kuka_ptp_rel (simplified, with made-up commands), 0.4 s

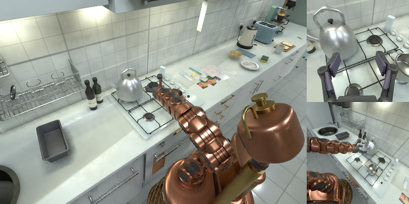R joints 43 -7 -15 35 -71 -1 -77, 328 -382 1131, 40 -82 -40, -90 -43 -3, 75. Torso joints 476. Camera 267 476 1833, 4 -72 -69, -99 -11 5

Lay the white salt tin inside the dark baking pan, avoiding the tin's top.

PTP_REL {A1 18.30, A2 1.58, A3 -2.32, A4 -0.63, A5 10.61, A6 -7.58, A7 -14.74}
GRIP(71.9)
